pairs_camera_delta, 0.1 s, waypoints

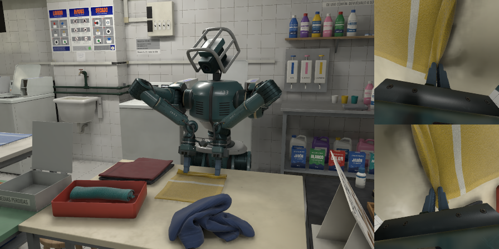R -4 218 1558, -9 99 -10, -31 -12 -94, 8. L 141 226 1518, -8 99 -10, 29 12 95, 4. Base. Camera 1397, -2 -98 -22

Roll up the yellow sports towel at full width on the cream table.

R: position x=-1 y=-4 z=-3 rotation rx=+6.6 ry=+0.3 rz=-2.1 grip=-3 | L: position x=-1 y=-5 z=-4 rotation rx=+6.5 ry=+0.3 rz=-2.2 grip=-1 | base forward=+0 left=-1 turn_left=+0.0
